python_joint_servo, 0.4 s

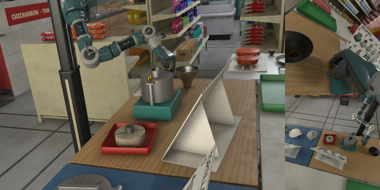R joints 16 28 -21 103 2 -86 55, 545 -242 138, 0 0 -100, 83 -55 0, 7, tips 14 35 124, 25 59 126, 6 56 125, -10 41 56, -22 41 51. Torso joints 843. Base. Camera 651 -1730 588, -16 92 -36, 99 13 -9
arm.servo_j([0.282, 0.488, -0.360, 1.802, 0.032, -1.507, 0.961])
arm.gripper.move(0.007)
arm.move_thumb(0.014, 0.035, 0.124)
arm.move_index(0.025, 0.059, 0.126)
arm.move_middle(0.006, 0.056, 0.125)
arm.move_ring(-0.010, 0.041, 0.056)
arm.move_little(-0.022, 0.041, 0.051)
torso.move(0.843)
base.move(0.000, 0.000, 0.000)

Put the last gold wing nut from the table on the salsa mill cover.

arm.servo_j([0.319, 0.642, -0.224, 1.963, 0.254, -1.635, 0.830])
arm.gripper.move(0.000)
arm.move_thumb(0.019, 0.056, 0.116)
arm.move_index(0.021, 0.044, 0.120)
arm.move_middle(0.005, 0.050, 0.122)
arm.move_ring(-0.011, 0.043, 0.055)
arm.move_little(-0.021, 0.042, 0.051)
